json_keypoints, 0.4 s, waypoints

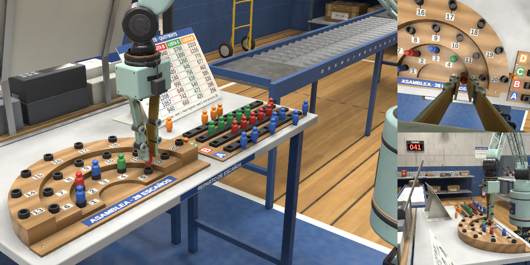R 580 531 926, 0 -2 -100, 0 -100 2, 20. Base. Camera -308 1374 1487, 59 -71 -39, -76 -64 0
{"arm": {"points": [580.2, 532.5, 1045.6, 579.6, 550.8, 925.3, 579.6, 510.4, 925.9]}, "base": [0.0, 0.0, 0.000]}

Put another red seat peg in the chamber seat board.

{"arm": {"points": [581.0, 530.2, 1041.6, 580.9, 545.5, 921.6, 580.9, 514.6, 921.6]}}
